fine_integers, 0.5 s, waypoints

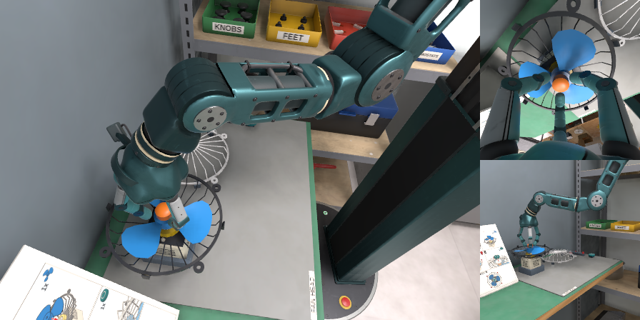R 518 199 153, 1 0 -100, -96 -27 -1, 38, tips 0 -27 152, 23 13 152, -23 13 152. Base. Camera 418 427 578, -6 -63 -77, -100 0 8
51789,19890,15319,-24981,18990,-71,3755,0,-2725,15235,2337,1349,15218,-2338,1350,15193,0,0,0

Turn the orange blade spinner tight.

51695,19859,15274,-24956,19084,-1,2613,0,-1942,15236,1780,1059,15222,-1940,1093,15195,-17,0,1
